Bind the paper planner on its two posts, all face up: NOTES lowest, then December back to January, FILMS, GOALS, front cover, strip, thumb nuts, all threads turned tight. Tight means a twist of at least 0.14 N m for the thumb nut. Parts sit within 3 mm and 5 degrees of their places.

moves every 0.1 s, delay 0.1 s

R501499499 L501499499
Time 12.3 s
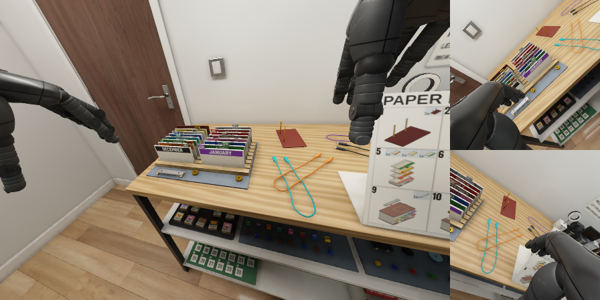C533 R534517292500600500547500588096t515488623i521606624m504606625r487607622l472604602e584495226 L439523296500600500453500412096t515512623i521394624m504394625r487393622l472396602e370524256 E528519

E491499
E469497
E437494
E404491
E375489
E357487
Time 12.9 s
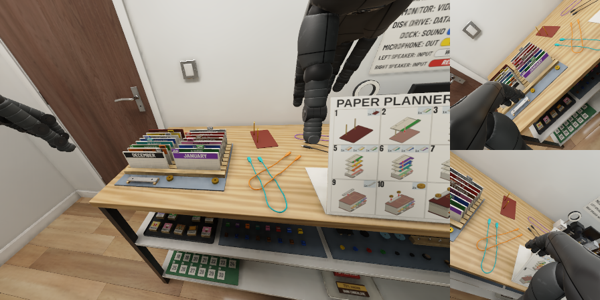C533 R516517299500600500522500597096t515488623i521606624m504606625r487607622l472604602e581495248 L423523278500600500477500403096t515512623i521394624m504394625r487393622l472396602e366524222 E512517

E352487
E360487
E380489
E410492
hold
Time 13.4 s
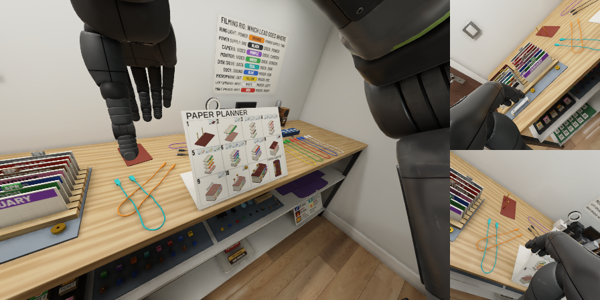C528 R464520293500600500454500589096t515488623i521606624m504606625r487607622l472604602e547498295 L407526217500600500545500411096t515512623i521394624m504394625r487393622l472396602e399526137 E471513

hold
hold
hold
hold
hold
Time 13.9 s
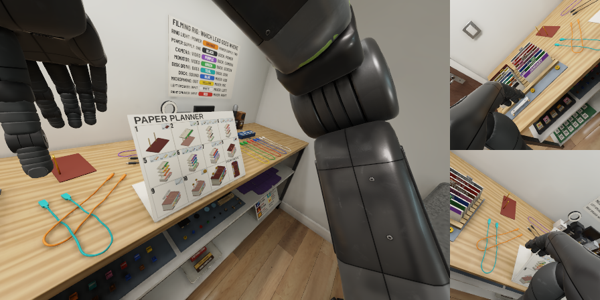C526 R456520288500600500444500583096t515488623i521606624m504606625r487607622l472604602e537498301 L409526206500600500556500417096t515512623i521394624m504394625r487393622l472396602e411527126 E463513

hold
R502498499 L502498499
R502494498e498498500 L502494499e501496498
R503488498e497494500 L503488498e503489496
R503482498501500501500e498488499 L503482498501500501500e505481493
R503477498e499483498 L503478498e506475492
R503472498e499479496 L503473498e507470492
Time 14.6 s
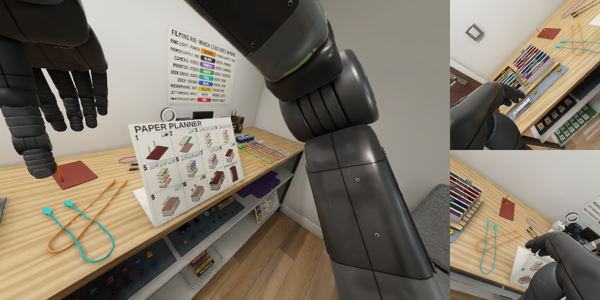C524 R454521291499600501443499582096t515488623i521606624m504606625r487607622l472604602e534502305 L407527208500600501556501417096t515512623i521394624m504394625r487393622l472396602e411527127 E463513

R502470499e499478494 L502470499e508467494
R501474500e500479494 L501474500e506470495
R501478501e501480495 L501477501e505473494
R501478501e501480496 L500477501e504473494
R501478501e501479496 L501477501e504473495
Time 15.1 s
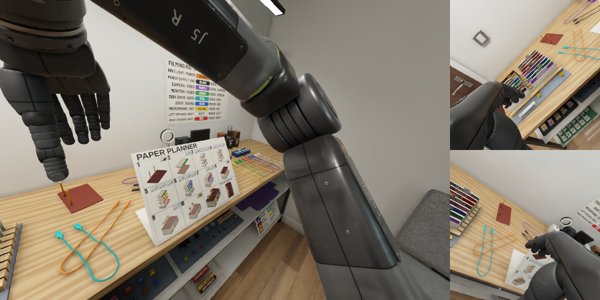C521 R448523298500600501443499582096t515488623i521606624m504606625r487607622l472604602e528506310 L401530215500600501557501418096t515512623i521394624m504394625r487393622l472396602e410527132 E463513

R501477501e502478495 L501476501e504472495
R501478501e502479495 L501477501e504473495
R501479501e501479496 L500478501e504474495
R500478502e501479495 L500477501e504473496
R500479502e501480496 L500479501e503475496
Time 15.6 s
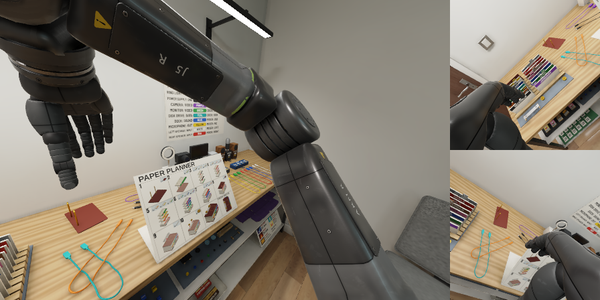C518 R443526305500600501442499582096t515488623i521606624m504606625r487607622l472604602e524509315 L397532222500600501557501418096t515512623i521394624m504394625r487393622l472396602e408526136 E463513

R500478502e500480496 L500477502e503474497
R500480502e500481497 L501479502e502475498
R500479502e500480496 L501478502e502475498
R500480502e500480497 L501479502e502475498
R500479502e499480497 L500479502e502475498
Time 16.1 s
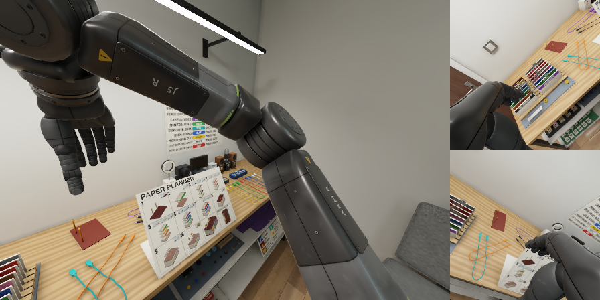C516 R439528310500600501442499582096t515488623i521606624m504606625r487607622l472604602e521512318 L393534227500600501557501418096t515512623i521394624m504394625r487393622l472396602e406525139 E463513

R500481502499500500500e499481498 L500481502499500500500e500476498
R500486502e500483500 L500485502e498480498
R500493502e499490501 L500491502e498488499
Re498498501 L500497502
hold
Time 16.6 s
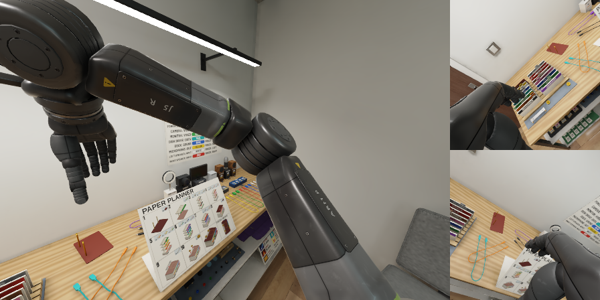C515 R436532313500600500442500581096t515488623i521606624m504606625r487607622l472604602e518515322 L390538230500600500558500418096t515512623i521394624m504394625r487393622l472396602e403526142 E463513

hold
L501497501
hold
hold
B503496504
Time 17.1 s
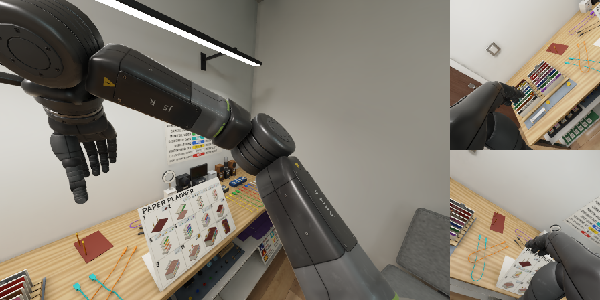C515 R437531313500600500442500581096t515488623i521606624m504606625r487607622l472604602e518515321 L391537230500600500558500418096t515512623i521394624m504394625r487393622l472396602e404526142 E463513

B509488511
B516477520
B523467528
L503499508499500500500 B529459536
B535453542
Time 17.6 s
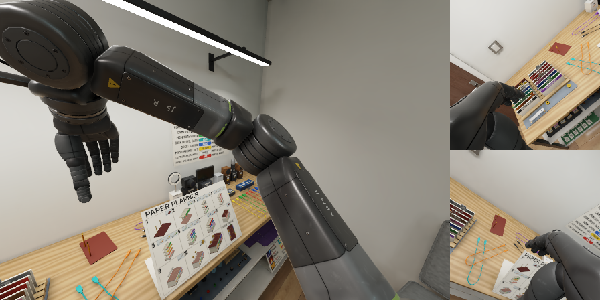C515 R437531314499600500442500582096t515488623i521606624m504606625r487607622l472604602e520515323 L391537232500600500557500418096t515512623i521394624m504394625r487393622l472396602e404525144 E463513

B538449546
L497499499 B540447548
B540447548
B538450546
B534454542
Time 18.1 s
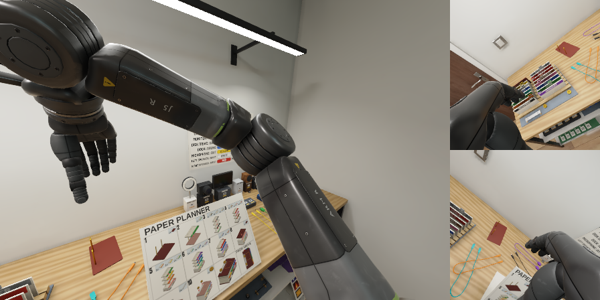C515 R436531313500600500442500582096t515488623i521606624m504606625r487607622l472604602e518515321 L390537230500600500558500418096t515512623i521394624m504394625r487393622l472396602e403526141 E463513

B530459537
B523468529
B517477521
B509487511
hold
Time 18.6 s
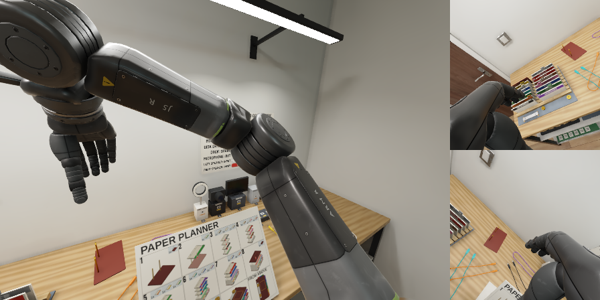C515 R436531313499600499442500581096t515488623i521606624m504606625r487607622l472604602e518515320 L390537230500600500558500418096t515512623i521394624m504394625r487393622l472396602e403526140 E463513

hold
hold
hold
hold
hold
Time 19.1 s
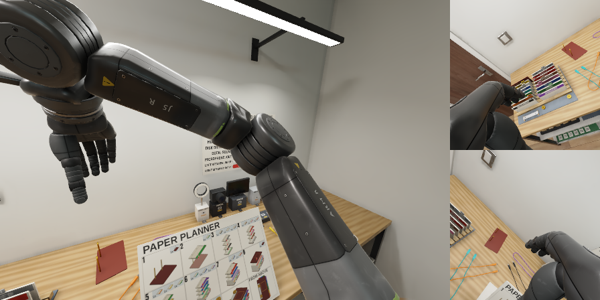C515 R437531313500600500442500581096t515488623i521606624m504606625r487607622l472604602e519515322 L391537231500600500558500418096t515512623i521394624m504394625r487393622l472396602e404526142 E463513

R501500502
Ri501500500r500492501l500499501
Ri502500500m501500500r500462496l502480507
Rm502500500r502437471l505448498
Ri502500500m502500500r502445450l507437471 L501499501
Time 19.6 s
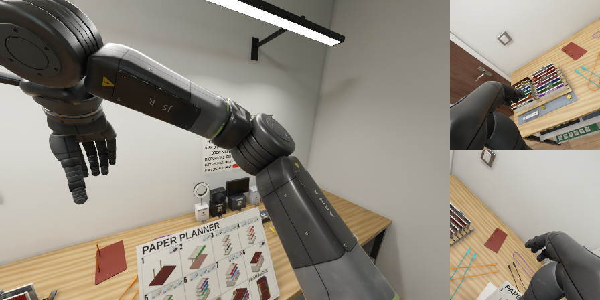C515 R436531313500600500442500581096t515488623i523605624m505606625r487568617l474582609e518515321 L390537230500600500558500418096t515512623i521394624m504394625r487393622l472396602e404526142 E463513

Rr502472451l505457452
Rr501495472
Rl501500484
Rr500501497l501500498
R504501504499500500500t500505501i500492501m500494500r500500498l500500497
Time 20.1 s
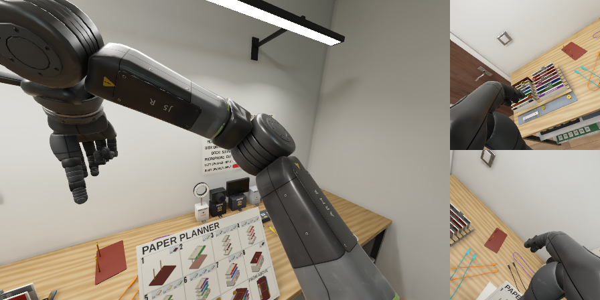C515 R437531313500600500442500581096t515488623i524605624m506606625r490540568l479538563e518515321 L390537230500600500558500418096t515512623i521394624m504394625r487393622l472396602e404526142 E463513

R510506511497501500500t500511501i500486501m500489500e514499505
R521513522494503500500t500511501i500486501m500488500e526503512
R532519533490504499500t500513500i500489500m500488500e534514520
R540526541487505499500t500512500i500489500m500488500e539525526
R544529546486505499500t500513500i500489500m500488500
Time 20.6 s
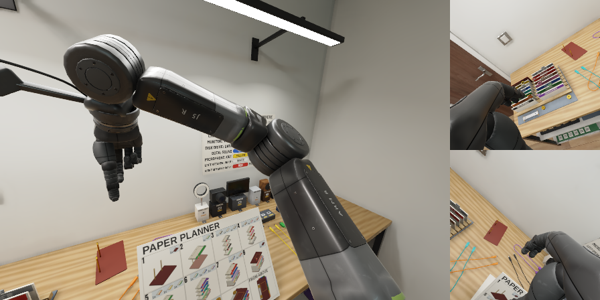C515 R448539324500599487446511584069t515504624i524586626m506590625r490540566l478539560e532520329 L391537230500600500557500418096t515512623i521394624m504394625r487393622l472396602e404526142 E463513

R546531547486505499500t500513500i500489500m500488500
R546534546486506498500t500512500i500488500m500488500
R545537545486506498500t500510500i500495500m500488500
R544540544486505498500t500508500i500494500m500495500
R542543543487505499500t500502500m500496500
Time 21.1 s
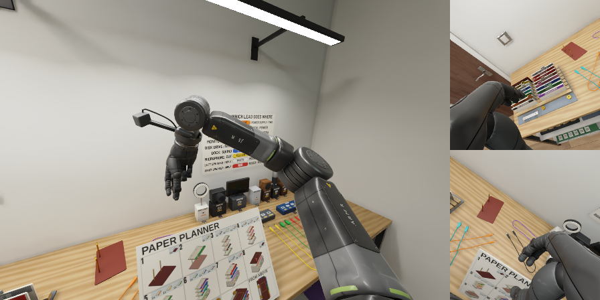C515 R471557346499593463455532583037t515521624i524573626m506572625r490540566l478539560e554538337 L390537230500600500558500418096t515512623i521394624m504394625r487393622l472396602e403526141 E463513

R539544540488505499500t500503500
R533542534490504499500t500506499i499495499m500495499r500500499l501501499
R526538526492503499500t500501500i500500499m500499500r501500500l501501500e520518499
R518531518495502499500i500501500r501500500
R512524512497502499500t500498500r500500501
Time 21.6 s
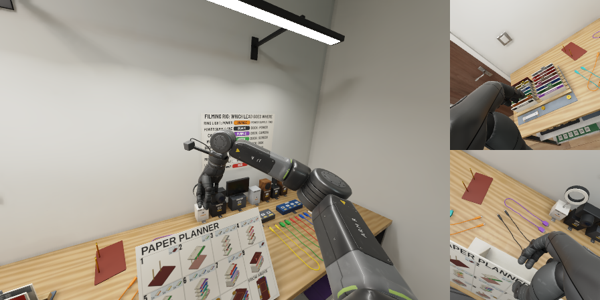C515 R487577360497586448460546579030t515524624i524569625m506569625r491540566l479539559e567550337 L390537230500600500557500418096t515512623i521394624m504394625r487393622l472396602e403526141 E463513

R506515507498501499500
R502506503
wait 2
R500500500
hold
R500503498500501500500
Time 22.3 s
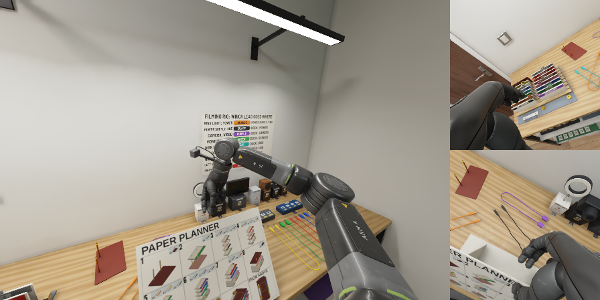C515 R489581362497585447461548579032t515524624i524570626m506570625r490540566l479540560e568552337 L390537230500600500558500418096t515512623i521394624m504394625r487393622l472396602e403526141 E463513

R499509494
R499514490500501500500
R500516490
R502516491
R503516492
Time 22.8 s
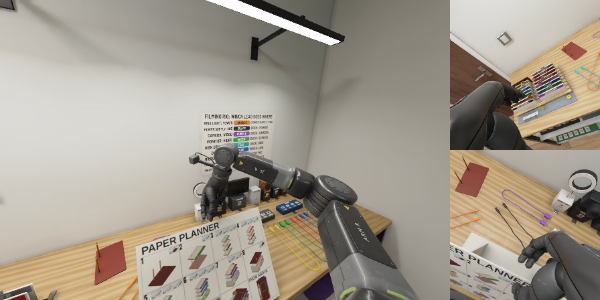C515 R488587358497585447462548579032t515524624i524570626m506570625r490540566l479540560e571555336 L390537230500600500558500418096t515512623i521394624m504394625r487393622l472396602e403526141 E463513

R503514493
R503513494
R502509496
R501504498
hold
